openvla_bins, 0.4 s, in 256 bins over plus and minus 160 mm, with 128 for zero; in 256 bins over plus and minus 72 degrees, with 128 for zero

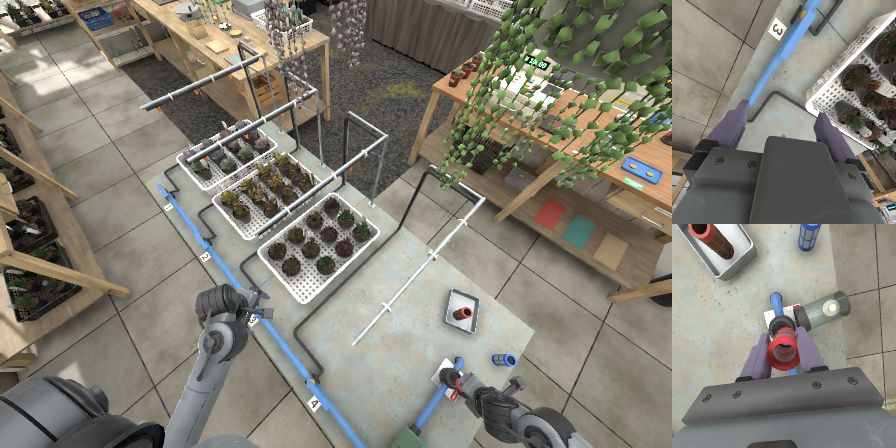R 398 472 704, 22 30 93, 66 66 -37, 36. L -236 266 714, 11 44 89, 35 -86 38, 94. Base. Camera 1002, 0 -49 -87

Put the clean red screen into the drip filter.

127 133 157 128 125 122 1 128 128 128 128 128 128 255 128 128 128
